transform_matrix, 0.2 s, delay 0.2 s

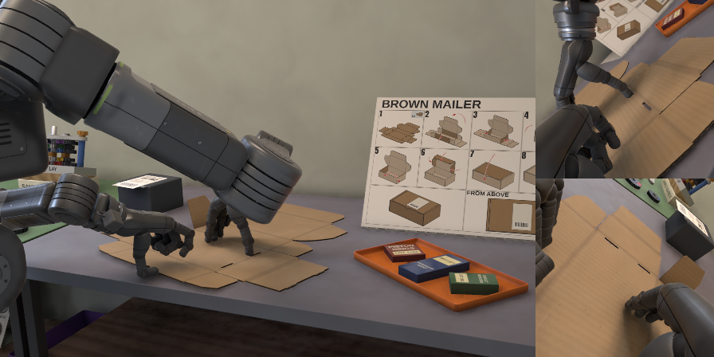R 478 -38 14, 2 4 -100, 5 100 4, 96, tips 15 -11 122, 21 106 124, 3 106 125, -13 107 122, -28 104 102. L 332 -37 11, 30 -6 -95, -93 21 -31, 31, tips 18 -14 108, 16 -77 107, 6 -43 74, -10 -40 66, -22 -39 60. Base. Camera -355 -944 427, 71 67 -22, 68 -73 -4
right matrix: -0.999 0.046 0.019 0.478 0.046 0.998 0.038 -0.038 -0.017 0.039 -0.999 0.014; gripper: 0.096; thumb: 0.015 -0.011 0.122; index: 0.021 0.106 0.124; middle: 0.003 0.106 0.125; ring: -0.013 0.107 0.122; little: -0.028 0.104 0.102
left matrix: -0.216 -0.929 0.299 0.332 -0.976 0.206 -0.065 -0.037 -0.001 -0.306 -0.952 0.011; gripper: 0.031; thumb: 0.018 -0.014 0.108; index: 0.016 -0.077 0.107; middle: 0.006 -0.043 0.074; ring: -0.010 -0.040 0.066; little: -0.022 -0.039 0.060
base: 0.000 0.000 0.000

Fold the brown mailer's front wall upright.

right matrix: -0.999 0.045 0.002 0.474 0.045 0.999 0.021 -0.040 -0.001 0.021 -1.000 0.004; gripper: 0.087; thumb: 0.019 -0.008 0.123; middle: 0.005 0.102 0.127
left matrix: -0.217 -0.837 0.502 0.349 -0.976 0.186 -0.112 -0.037 0.001 -0.514 -0.858 0.048; gripper: 0.026; thumb: 0.015 -0.019 0.105; middle: 0.006 -0.043 0.075
